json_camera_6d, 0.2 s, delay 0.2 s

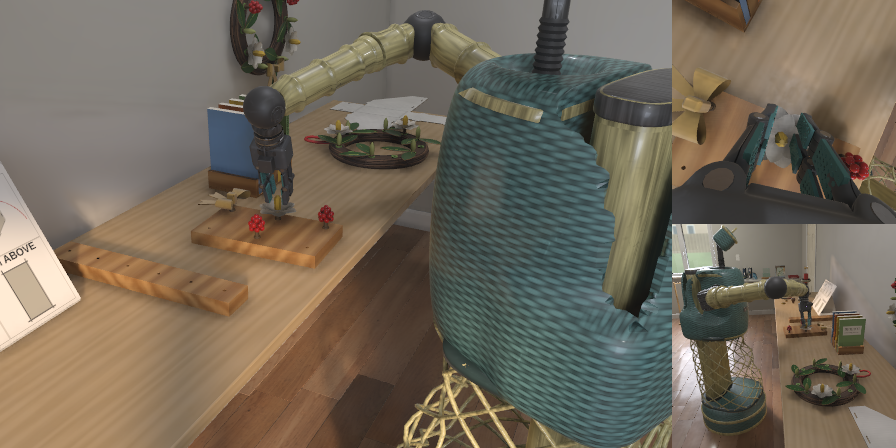R -132 -76 1534, 7 71 70, 97 13 -22, 29. Base. Camera 684, 2 -90 -43
{"arm": {"position": [-0.132, -0.076, 1.534], "rotation": [0.244, -0.692, 0.680, 0.968, 0.126, -0.218], "gripper": 0.029}, "base": [0.000, 0.000, 0.000]}

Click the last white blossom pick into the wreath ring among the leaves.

{"arm": {"position": [-0.132, -0.071, 1.536], "rotation": [0.245, -0.689, 0.682, 0.968, 0.129, -0.216], "gripper": 0.000}, "base": [0.000, 0.000, 0.000]}
